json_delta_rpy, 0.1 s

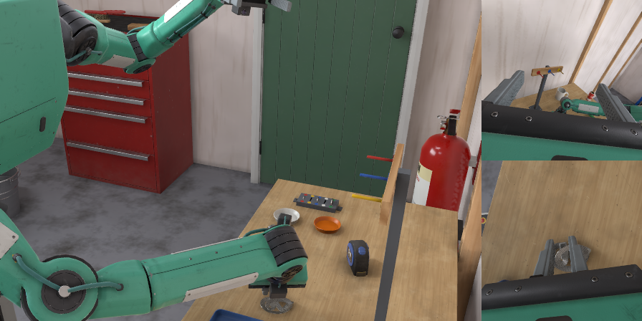R 583 178 852, -21 48 -85, 92 39 0, 21. L 458 433 1386, 72 -69 -7, -68 -72 15, 110. Camera 820 -635 1563, -32 84 -44, 93 36 1

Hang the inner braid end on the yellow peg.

{"right": {"position": {"x": -0.3, "y": 1.3, "z": -1.9}}}
